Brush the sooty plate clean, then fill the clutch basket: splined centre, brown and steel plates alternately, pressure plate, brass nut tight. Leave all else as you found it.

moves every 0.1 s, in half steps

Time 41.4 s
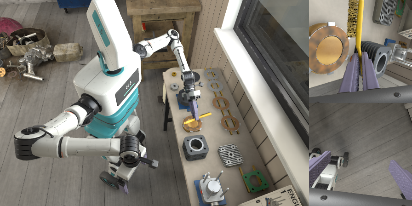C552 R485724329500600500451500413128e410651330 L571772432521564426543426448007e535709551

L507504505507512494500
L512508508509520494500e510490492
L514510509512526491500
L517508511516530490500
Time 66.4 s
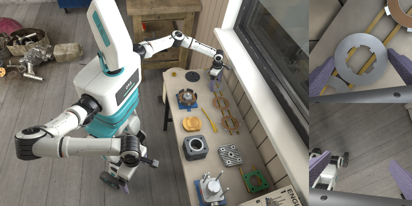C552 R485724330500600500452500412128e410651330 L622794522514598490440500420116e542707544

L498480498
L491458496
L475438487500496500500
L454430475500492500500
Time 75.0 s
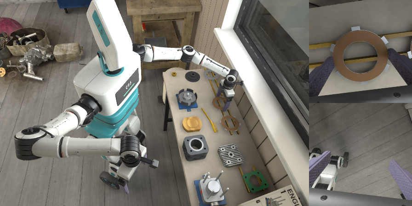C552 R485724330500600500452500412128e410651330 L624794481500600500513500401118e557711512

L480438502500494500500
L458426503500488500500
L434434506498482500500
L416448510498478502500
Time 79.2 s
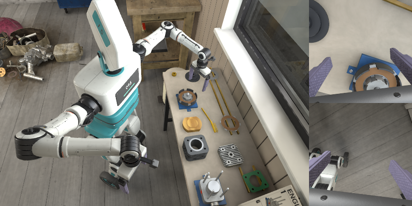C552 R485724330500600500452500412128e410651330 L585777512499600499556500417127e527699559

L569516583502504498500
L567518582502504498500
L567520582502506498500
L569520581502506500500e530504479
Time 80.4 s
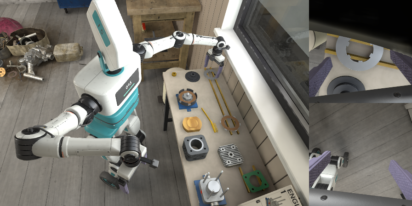C552 R485724330500600500452500412128e410651330 L618786552500600499549499413127e544706541

hold
hold
L502512500
L502524502
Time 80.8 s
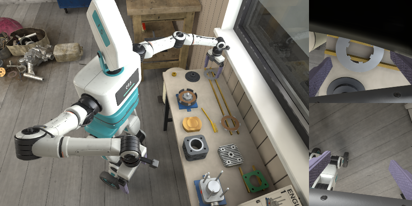C552 R485724330500600500452500412128e410651330 L618788552500600500549500413127e545706541

L502530502
L500530502
L500524500
L500516500
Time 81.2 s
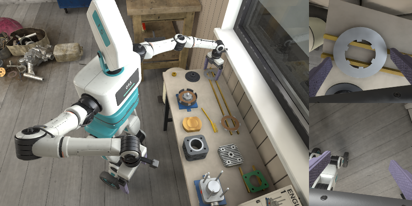C552 R485724330500600500452500412128e410651330 L618794553500600500549500413127e546709538

hold
L500502500
L500502500
L500502500500500500460
L500502500500500500460
L500502500500500500460
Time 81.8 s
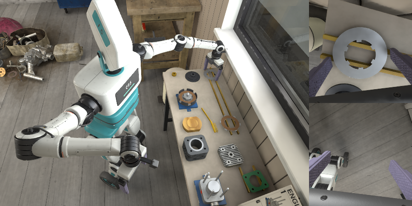C552 R485724330500600500452500412128e410651330 L618794553500600500549500413127e546710538

hold
L500502502500500500490
L500502500500500500490
L500502500500500500490
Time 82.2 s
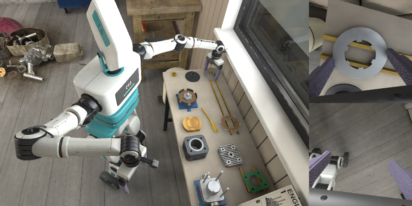C552 R485724330500600500452500412128e410651330 L618794553500600500549500413115e546710538

hold
hold
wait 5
L489486498
L479468496
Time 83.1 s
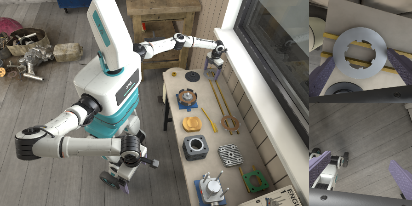C552 R485724330500600500452500412128e410651330 L617793552500600501549500413115e545709540

L475444489498496500500
L474430473498492500500
L460444449500490500500
L444466430498490500500
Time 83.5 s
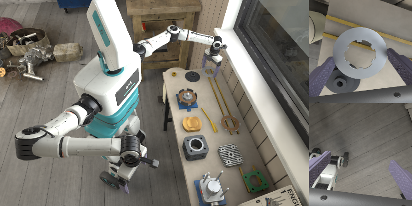C552 R485724330500600500452500412128e410651330 L609780545501600501555500416115e536702552

L436478420498488502500
L435480418498488502500
L437480415498488502500
L437480417498488502500
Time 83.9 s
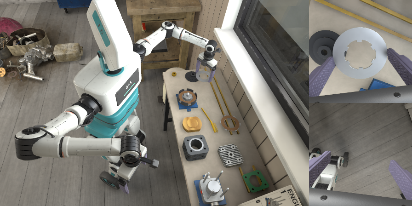C552 R485724330500600500452500412128e410651330 L595776527501600501562500422115e528699559

L437480417498488500500
L437478417498488500500
L435478418498488502500
L437480415498490502500
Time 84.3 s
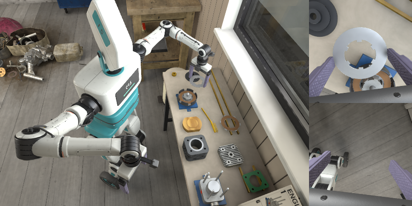C552 R485724330500600500452500412128e410651330 L583771512501600501569500427115e525698560

L437484415498490502500
L437490417498488502500
Re500500502 L438498419498486502500e523500483
L443510424498488500500
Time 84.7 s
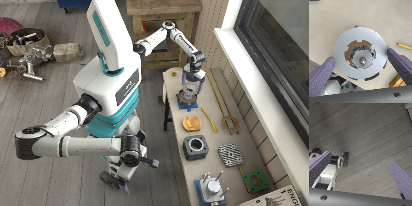C552 R485724330500600500452500412128e410651330 L567770492501600500576500435115e529699558

R500500500 L465532450498492500500
L481556479498494502500
L495550495
L500532500
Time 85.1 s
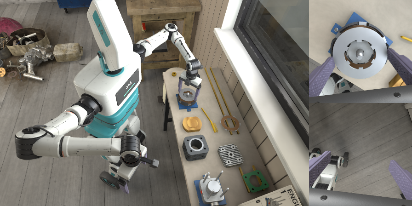C552 R485724330500600500452500412128e410651330 L564779487500600500578500437115e533700555

L500516500
hold
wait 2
L502500502
L502504502
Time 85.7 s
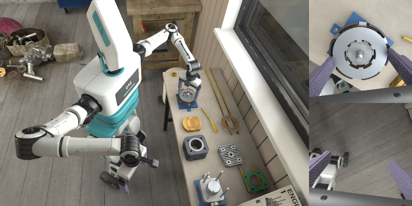C552 R485724330500600500452500412128e410651330 L564781487500600500578500437115e533701555

hold
hold
hold
L500500500500502500510
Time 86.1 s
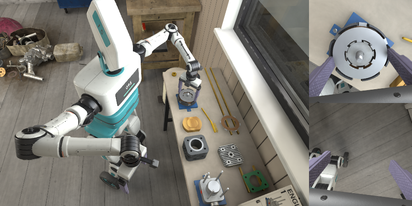C552 R485724330500600500452500412128e410651330 L564781487500600500578500437115e533701555

L500500500500502500509
hold
hold
hold
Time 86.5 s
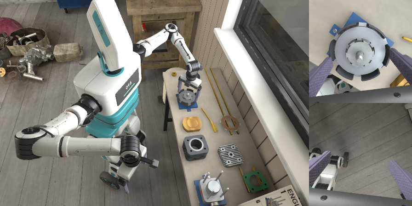C552 R485724330500600500452500412128e410651330 L564781487500600500577500437124e533701555

hold
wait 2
L502480498
L507458494502504498504
L521450485503516495500
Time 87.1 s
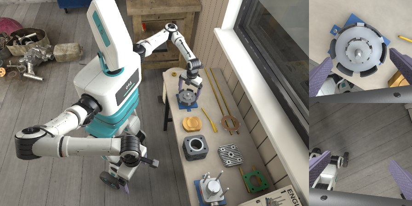C552 R485724330500600500452500412128e410651330 L565775487501600500576499435124e533700555

L541454473503528495500
L557468461505534493500
L570482454504536491500
L573494451505536493500e547498445
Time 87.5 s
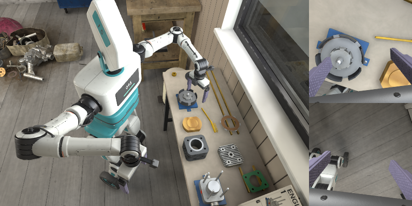C552 R485724330500600500452500412128e410651330 L578769478506600502556498417128e541700546

L573502451504536491500e543496444
L571512450504536491500e539502443
L571520450504536491500e533508446
L571524452504536489500e529506447
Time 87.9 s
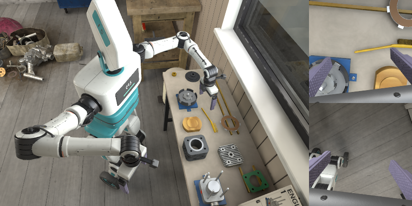C552 R485725330500600500452500412128e410651330 L594772467513599503531499405128e550701533

L573524451504536489500
L573524451502536491500
L571526452502536491500
L571526450504536489500
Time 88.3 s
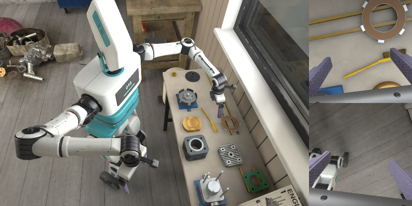C552 R485724330500600500452500412128e410651330 L610778456519598501504500400128e556703520

L571524450504536489500
L571524450504536489500
L570526452504536489500
L564524456502532491500
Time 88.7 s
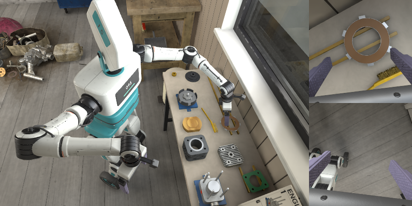C552 R485724330500600500452500412128e410651330 L625783445526597498477504403128e559707505

L555518462502528491500
L539514473503520493500
L525508484503520495500e500500471
L513504493511550496500e502492489
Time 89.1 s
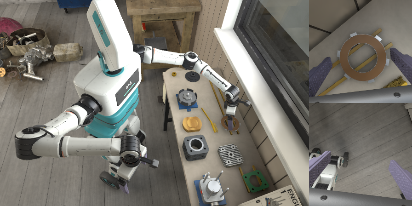C552 R485724330500600500452500412128e410651330 L632785440528596496463507408128e559709494

L506500499523584495500
L500502500532602495500
L500500500531606493500
L500500500532606495500
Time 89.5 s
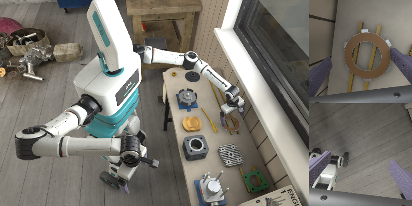C552 R485724330500600500452500412128e410651330 L632785440529596495409526467128e559708494

L500500502532604495500
L500500498532604495500e500492498
L500500500532606495500
L500498500532606495500
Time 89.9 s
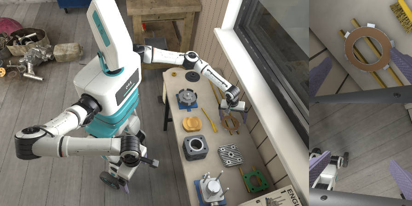C552 R485724330500600500452500412128e410651330 L632785440528596496416527548128e559707493

L500500500532604495500
L500500500531604493500e502494502
L500500500532606495500
L500500500532606495500
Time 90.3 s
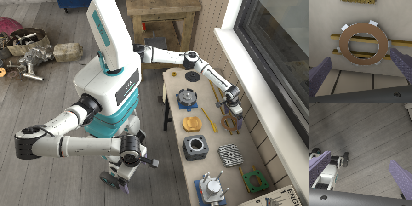C552 R485724330500600500452500412128e410650330 L632785440529596496478511597128e559706493

L500502500530598496500
L500502502518560496500
L500500500506522499500
hold
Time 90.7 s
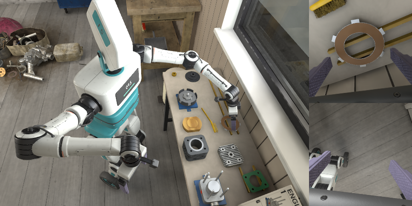C552 R485724330500600500452500412128e410651330 L632785440529596495516500599128e559707494

hold
hold
hold
L500512500
L500524500
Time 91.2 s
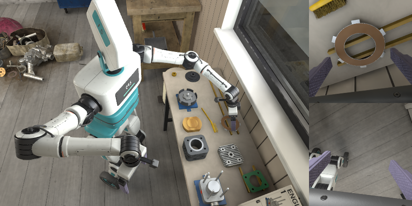C552 R485724330500600500452500412128e410651330 L632787440529596495516500599128e559707493

L500532502
L500532502
L498526500e499506496
L500516500
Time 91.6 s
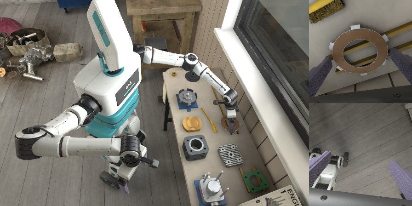C552 R485725330500600500452500412128e410651330 L632793440529596496516500599128e559710492

hold
L500502500
hold
L500502500500500500460
L500502500500500500460
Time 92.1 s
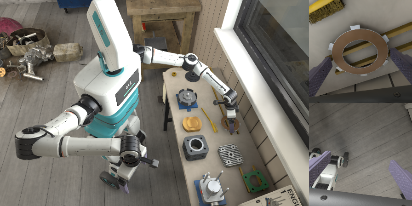C552 R485724330500600500452500412128e410651330 L632794440529596495516500599127e559710492

L500502500500500500460
L500502502502500500460
L500502502502500500490
L500502502502500500490
L500502502500500500490
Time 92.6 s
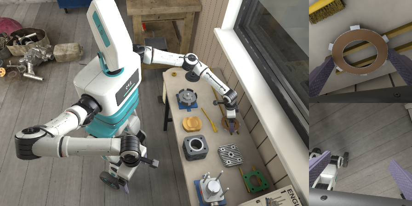C552 R485724330500600500452500412128e410651330 L632794440529595495516500599118e559710492

hold
hold
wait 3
L492482500
L484462501502498500500
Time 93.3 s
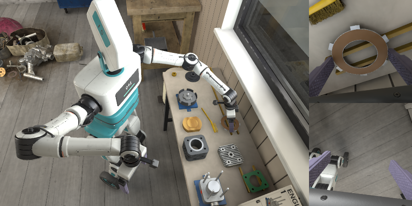C552 R485725330500600500452500412128e410651330 L631793440529596495516500599118e559709494

L474440512500490500500
L461430527500482502500
L438444546500476502500
Re500500498 L421464560500472502500e488466586
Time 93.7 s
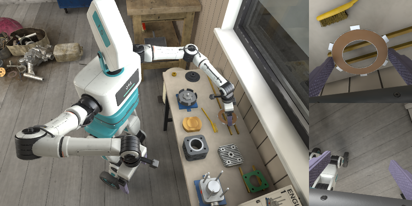C552 R485724330500600500452500412128e410651330 L623780446530595499504500600118e559702506

L414474568500470502500
L412472568500470502500
L412474568500470502500
L412474568500470502500
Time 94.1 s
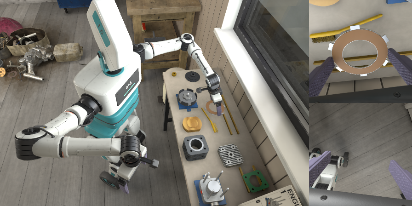C552 R485724330500600500452500412128e410651330 L606774458530595504485501599118e554697525

L410474568500470502500
L410478568501470504500e464488563
L410482568501470504500
L410488568502470502500
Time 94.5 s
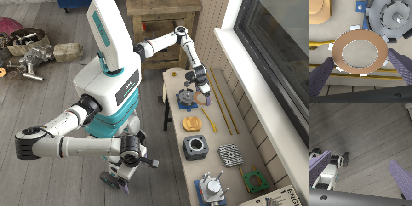C552 R485725330500600500452500412128e410651330 L585769475528596511460501592118e546695540

L410496568502470502500
L414508566500470502500
L439534548500476502500
L469556525500484502500
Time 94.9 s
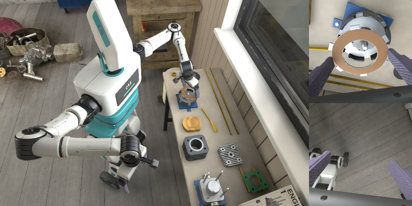C552 R485724330500600500452500412128e410651330 L568771488525595516442501582118e537698551

L488554509501492504500
L496536501500498502500
L500518500
hold
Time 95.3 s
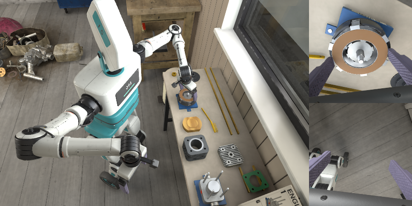C552 R485724330500600500452500412128e410651330 L566779489523596518439500580118e538700550

L500500500
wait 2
L498502500
L498504500500500500510
L498504500500500500509
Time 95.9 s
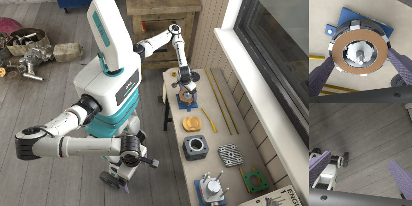C552 R485724330500600500452500412128e410651330 L566780489523596518439500580120e538700550

hold
hold
hold
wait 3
L501484504500500500460
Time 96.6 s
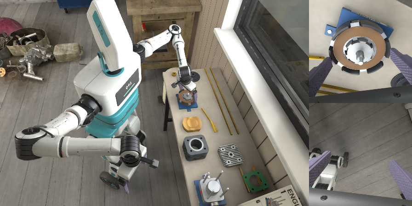C552 R485724330500600500452500412128e410651330 L566780490523596518440500580117e538700550

L505470513500500500460
L513472540497498503460
L519486570493496508467
L523496589492496510500
